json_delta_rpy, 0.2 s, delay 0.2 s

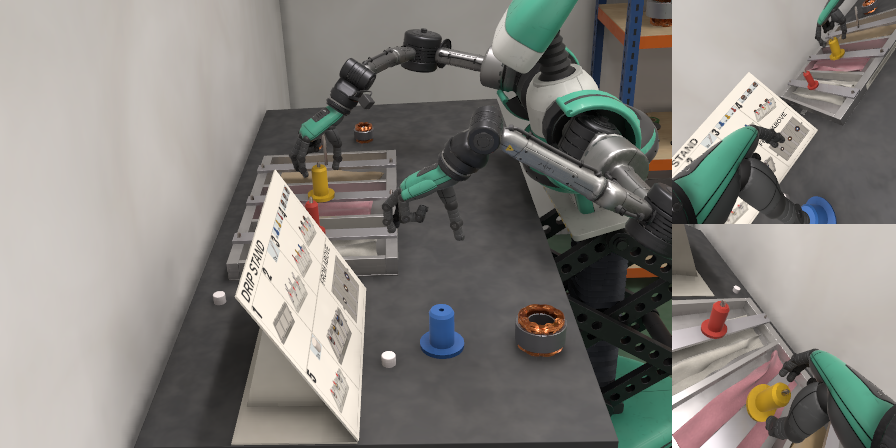R 606 -30 122, 3 0 -100, 95 31 2, 58, tips 15 10 124, 24 83 125, 6 83 125, -10 40 66, -22 39 60. L 418 434 197, 0 0 -100, -90 44 -1, 96, tips 15 11 123, 24 -104 125, 7 -105 125, -10 -41 68, -22 -39 60. Base. Camera 539 1632 845, 2 -89 -46, -100 1 -7

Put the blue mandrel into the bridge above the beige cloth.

{"right": {"position": {"x": -5.5, "y": -26.3, "z": 17.9}, "rotation": {"roll": 0.0, "pitch": -0.1, "yaw": 1.0}, "grip": 0.66, "thumb": {"thumb_x": 0.0, "thumb_y": -2.0, "thumb_z": 0.0}, "middle": {"middle_x": 0.0, "middle_y": 1.4, "middle_z": 1.0}}, "left": {"position": {"x": -2.4, "y": 8.7, "z": -5.1}, "rotation": {"roll": -0.2, "pitch": 0.1, "yaw": -1.3}, "grip": 0.91, "thumb": {"thumb_x": 0.0, "thumb_y": -0.1, "thumb_z": -0.1}, "index": {"index_x": 0.0, "index_y": 1.0, "index_z": -0.2}, "middle": {"middle_x": 0.0, "middle_y": 2.4, "middle_z": 0.0}}}
